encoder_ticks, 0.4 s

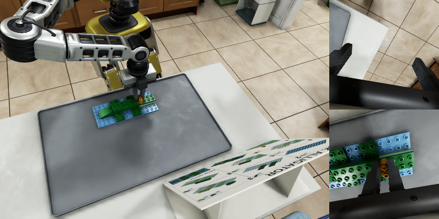R joints 94 46 -109 121 -96 75 -92, 359 -160 55, 0 0 -100, 22 97 0, 14. L joints 135 58 -103 111 -58 105 -125, 347 247 330, 0 0 -100, 0 100 0, 110. Torso joints 380. Base. Camera 835 -446 711, -45 40 -80, 59 80 6
3113,2570,808,3424,950,2900,1007,14,3589,2704,871,3317,1387,3241,628,110,380,0,0,2048

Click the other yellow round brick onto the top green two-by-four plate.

3114,2571,809,3427,951,2901,1008,28,3590,2704,871,3315,1387,3242,628,110,380,0,0,2048
